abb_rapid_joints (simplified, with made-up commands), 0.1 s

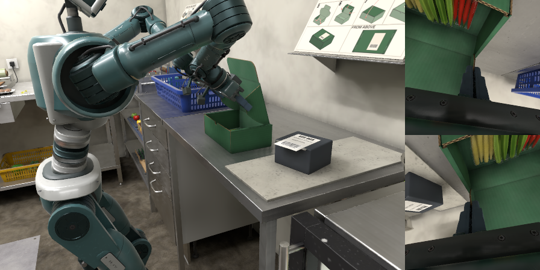R joints 116 28 -119 120 -126 70 107, 509 -99 151, 71 -4 -70, 8 100 2, 2. L joints 122 26 -125 119 -124 65 110, 513 105 154, 71 4 -70, -9 100 -2, 2. Torso joints 428. Base. Camera 3 -959 402, 35 88 -33, 92 -39 -4
T_ROB_R: MoveAbsJ [115.9,28.4,-119.2,119.9,-126.1,70.2,107.2], v10, fine, tool0;
T_ROB_R: g_MoveTo 2.0;
T_ROB_L: MoveAbsJ [121.6,26.4,-125.2,119.3,-123.7,65.1,109.6], v10, fine, tool0;
T_ROB_L: g_MoveTo 2.0;
Set_torso [428.4];
Set_base [0.0,0.0,0.0];

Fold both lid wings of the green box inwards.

T_ROB_R: MoveAbsJ [112.5,26.2,-122.3,124.7,-140.3,76.6,119.7], v200, fine, tool0;
T_ROB_R: g_MoveTo 0.0;
T_ROB_L: MoveAbsJ [118.0,23.6,-127.8,124.2,-138.4,72.8,123.3], v200, fine, tool0;
T_ROB_L: g_MoveTo 0.0;
Set_base [-0.1,0.0,0.0];
